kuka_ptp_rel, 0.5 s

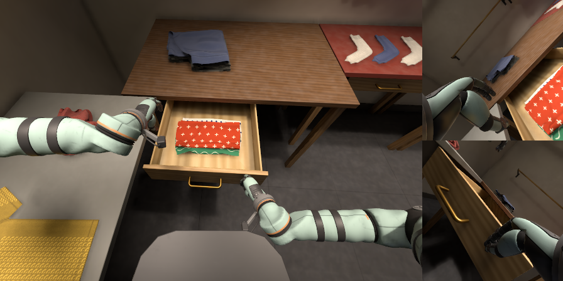R joints 32 50 -85 120 -15 -78 118, 353 -117 692, 36 10 -93, 89 26 37, 0, tips 12 38 104, 18 43 105, 3 43 104. L joints 67 67 -74 133 40 -89 118, 493 165 901, 34 -2 -94, -94 6 -34, 49, tips 12 -8 104, 18 -70 105, 3 -70 105. Torso joints 214. Base. Head 0 49. Camera 151 0 1322, 53 0 -85, 0 -100 0

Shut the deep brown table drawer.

R: PTP_REL {A1 -0.32, A2 -0.64, A3 -0.17, A4 -1.81, A5 -1.98, A6 1.01, A7 0.79}
R: GRIP(0.4)
R: SET_thumb({thumb_x -1.9, thumb_y -13.0, thumb_z 6.3})
R: SET_index({index_x 1.2, index_y 9.0, index_z 4.9})
R: SET_middle({middle_x -0.3, middle_y 3.9, middle_z 2.0})
L: PTP_REL {A1 -0.11, A2 0.20, A3 0.14, A4 0.38, A5 -0.27, A6 -0.21, A7 0.18}
L: GRIP(49.4)
